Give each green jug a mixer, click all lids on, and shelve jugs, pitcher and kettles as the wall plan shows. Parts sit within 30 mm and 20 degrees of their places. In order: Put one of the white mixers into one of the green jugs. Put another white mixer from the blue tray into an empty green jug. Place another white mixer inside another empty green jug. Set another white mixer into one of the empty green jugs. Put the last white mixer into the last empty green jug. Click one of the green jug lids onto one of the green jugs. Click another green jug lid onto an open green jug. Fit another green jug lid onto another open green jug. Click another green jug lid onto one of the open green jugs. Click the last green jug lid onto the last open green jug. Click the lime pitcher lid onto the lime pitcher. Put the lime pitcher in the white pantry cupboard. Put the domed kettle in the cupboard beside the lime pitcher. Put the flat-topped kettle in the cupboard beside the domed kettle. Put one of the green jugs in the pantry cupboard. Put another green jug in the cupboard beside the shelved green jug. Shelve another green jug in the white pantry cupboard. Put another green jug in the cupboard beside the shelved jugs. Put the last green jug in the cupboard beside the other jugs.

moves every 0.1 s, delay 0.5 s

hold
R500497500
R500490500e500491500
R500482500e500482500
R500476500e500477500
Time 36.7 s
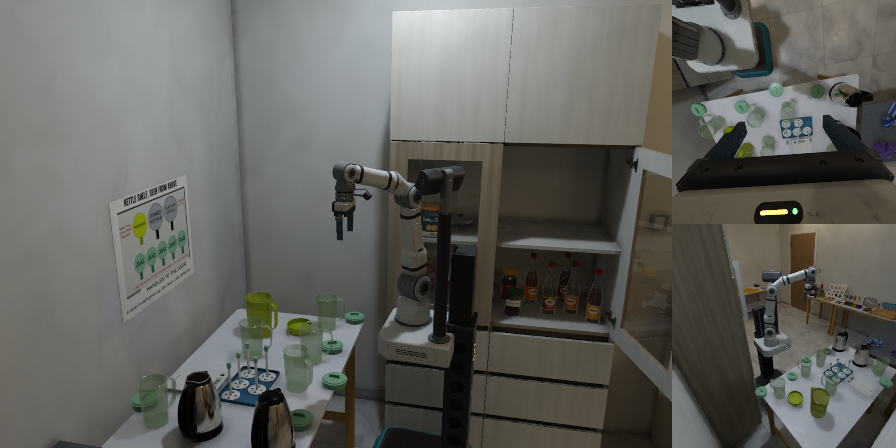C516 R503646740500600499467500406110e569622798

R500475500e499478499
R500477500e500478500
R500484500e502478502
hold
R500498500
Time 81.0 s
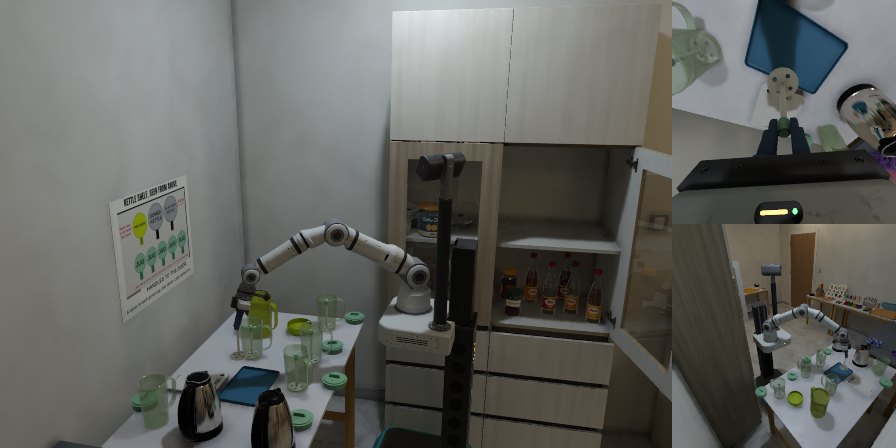C516 R394749766471596494521500402017e495655787

R521476548500508500500
R522477548500508500500
R523478548501508499500
R524479548501508499500
R526479547500509500500
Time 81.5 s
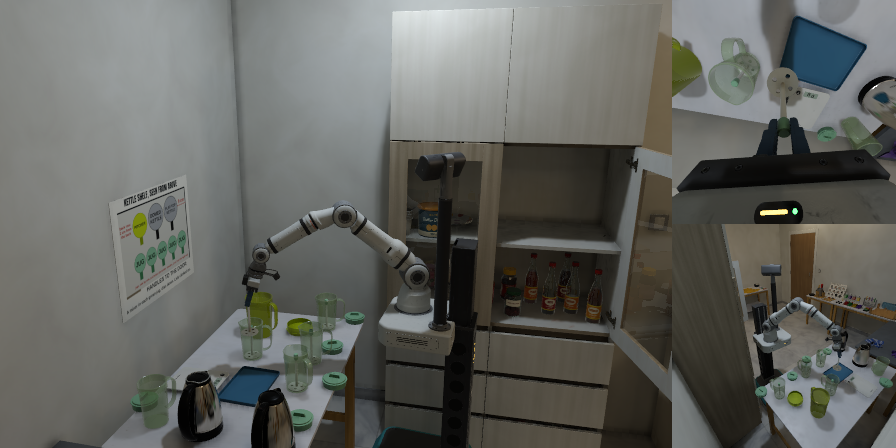C516 R402735791471596498508500400017e504640799

R527480547500509500500
R528481547500509500500
R529483546500509499500
R531484546500509500500
R532484545501510500500
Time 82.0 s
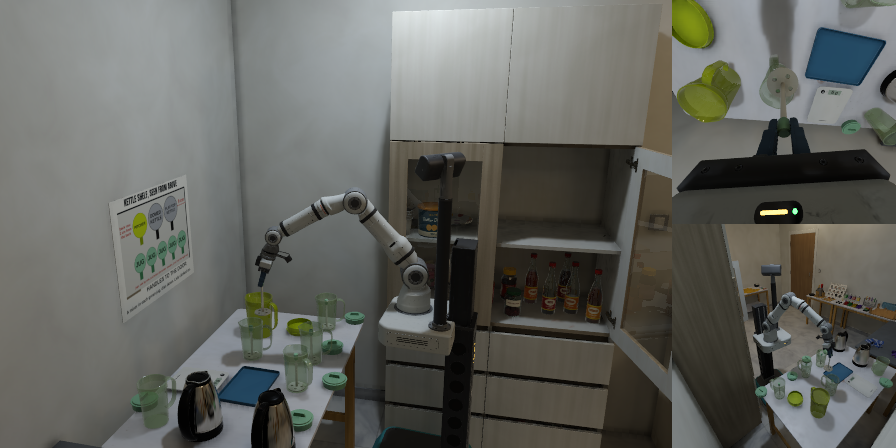C516 R413723816471596502493500400017e516629809

R533485545501510500500
R533486544500510499500
R532487541500509499500
R530489537500508500500
R522491527501506500500
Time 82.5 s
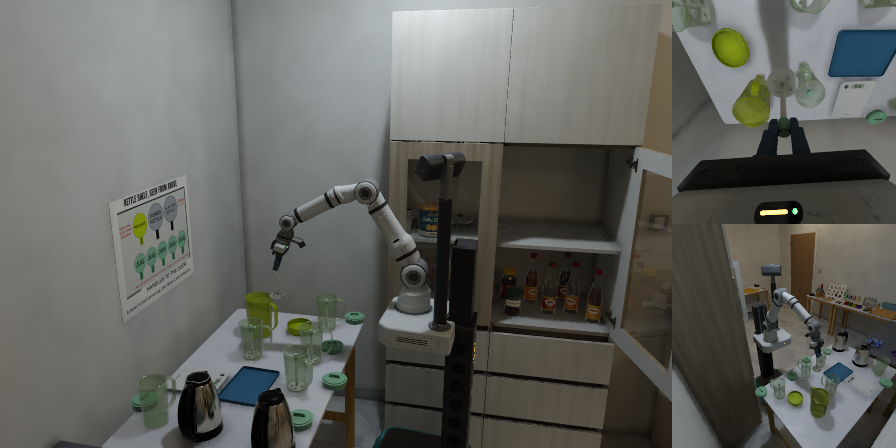C516 R428714840471596506477499403017e529621817

R514495517501504500500
R505497507
R501499502500501500500
hold
hold
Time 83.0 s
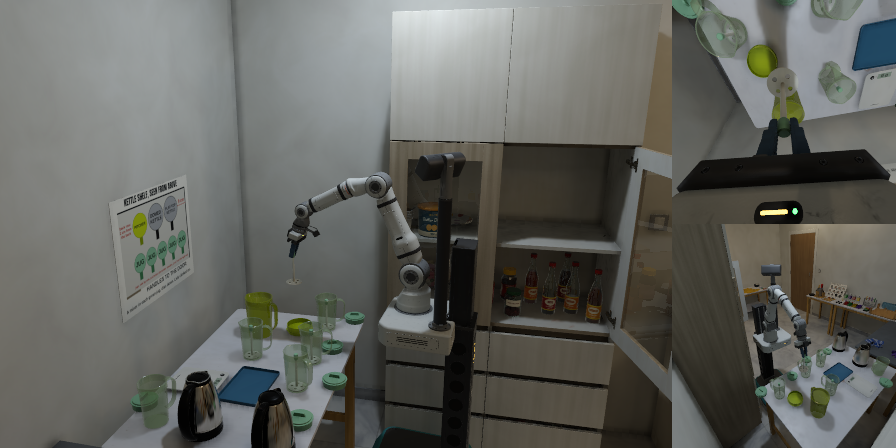C516 R443707860473596510463500407017e541616821

hold
B494500500
B483500500
B471500500
B461500501
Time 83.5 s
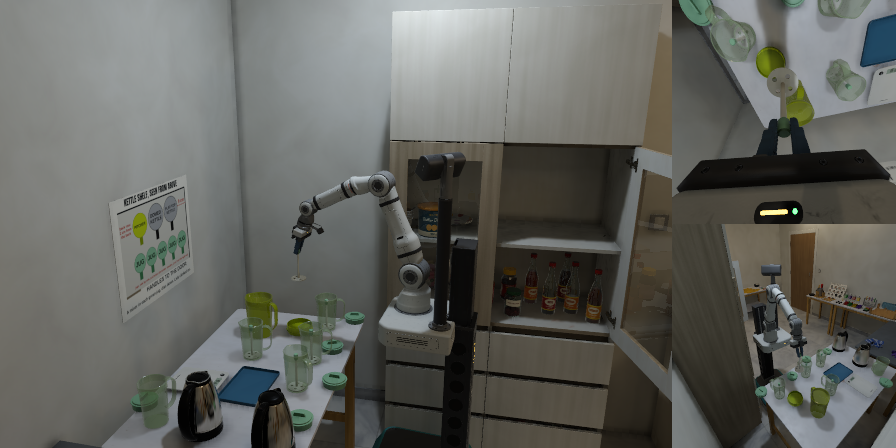C516 R448705867473596512458500409017e543615822

B454500501
B450500501
B448500501
B449500502
B455500502
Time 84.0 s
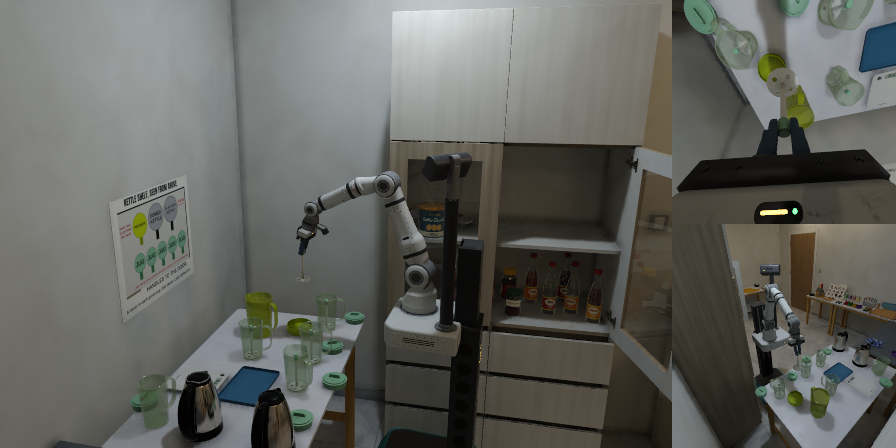C516 R456705864473596512458500409017e549615820

B463500502
B474500502
B486500502
B497500504
B504500510
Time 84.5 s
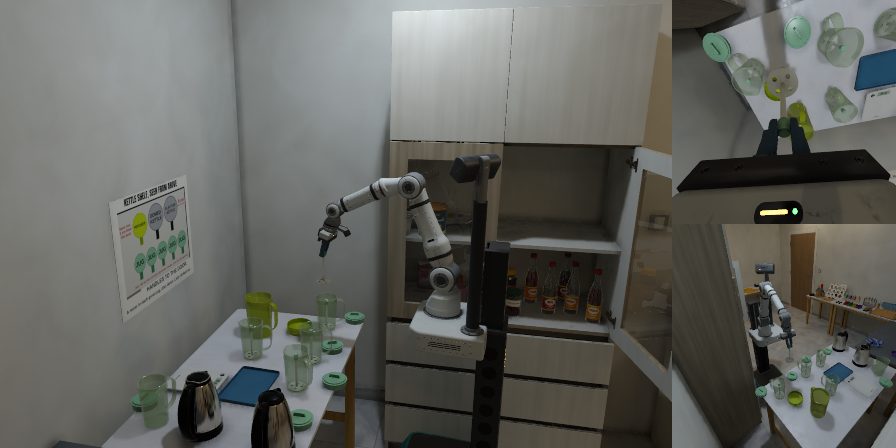C516 R481705855473596512458500409017e573615812

B510500518
B515500527
R500500499 B519501536
R498501499 B524501547
B528502556
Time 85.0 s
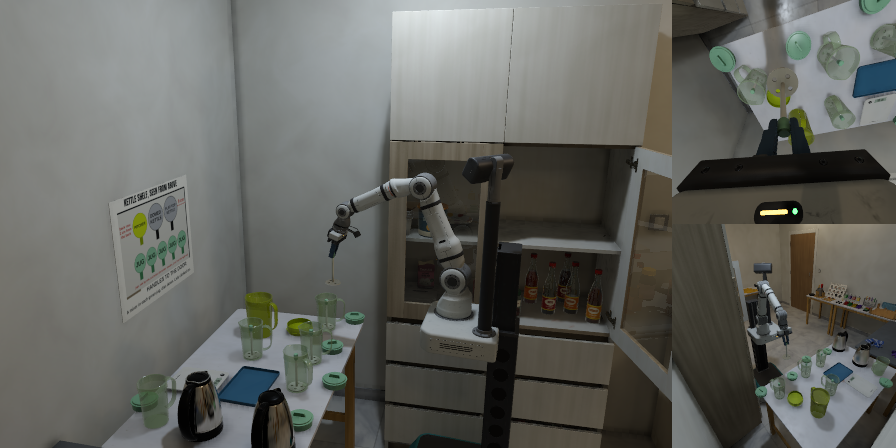C516 R489705852473596512458500409017e584615808

R499500499 B532503563
B536504571
R500500499 B539505577
B543507582
B546509586
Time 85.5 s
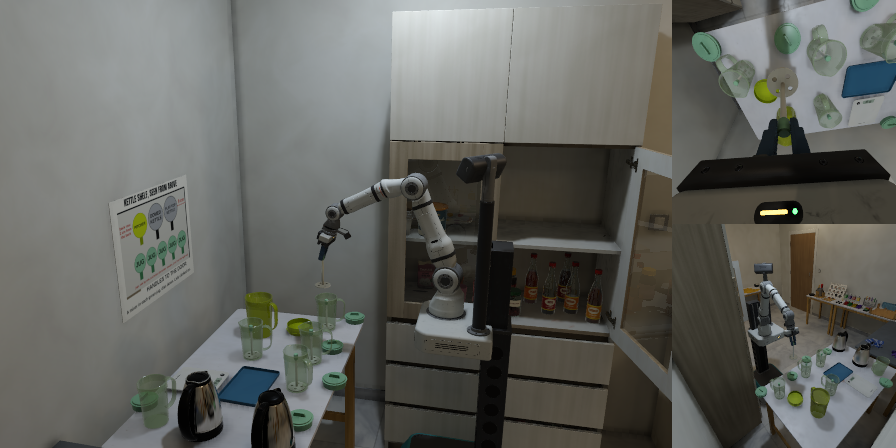C516 R475705843472596510465500406017e575615807

B548510589
R500500499 B550512590
B552514590
B554516590
B553517593
